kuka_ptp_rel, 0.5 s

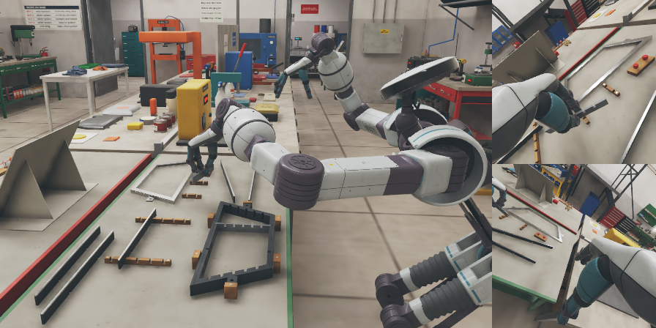R joints 106 70 -18 116 -98 112 -147, 582 -444 1196, 0 0 -100, 100 0 0, 119, tips 21 -14 152, 30 130 154, 6 130 155. L joints 128 35 -79 95 63 -79 52, 866 67 993, 1 1 -100, -99 14 -1, 0, tips 21 -47 153, 34 -66 155, 9 -67 154. Torso joints 287. Base. Camera 468 1476 1489, 16 -94 -31, -99 -17 0

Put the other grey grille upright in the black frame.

R: PTP_REL {A1 -0.81, A2 0.28, A3 0.08, A4 0.27, A5 -0.02, A6 -0.54, A7 0.05}
L: PTP_REL {A1 -3.67, A2 15.10, A3 4.50, A4 6.69, A5 14.22, A6 7.90, A7 -28.20}
SET_torso({t1 3.9})
